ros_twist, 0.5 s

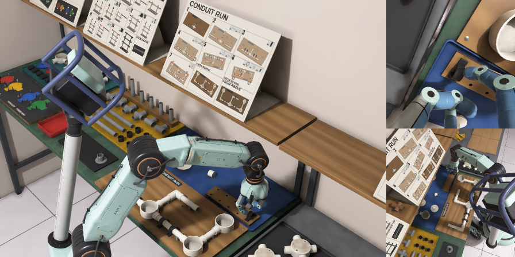R 549 -42 63, 10 4 -99, -38 93 0, 42, tips 0 26 110, 26 15 147, -26 15 146. Base. Camera -88 -1115 1294, 29 76 -58, 93 -36 0

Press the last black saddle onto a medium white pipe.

twist: {linear: {x: 0.000, y: -0.002, z: -0.031}, angular: {x: -0.07, y: 0.18, z: 0.02}}
gripper: {position: 0.042}
thumb: {thumb_x: 0.000, thumb_y: -0.001, thumb_z: -0.006}
index: {index_x: 0.000, index_y: 0.000, index_z: 0.000}
middle: {middle_x: 0.000, middle_y: 0.000, middle_z: 0.000}
cmd_vel: {linear: {x: 0.000, y: 0.000}, angular: {z: 0.000}}
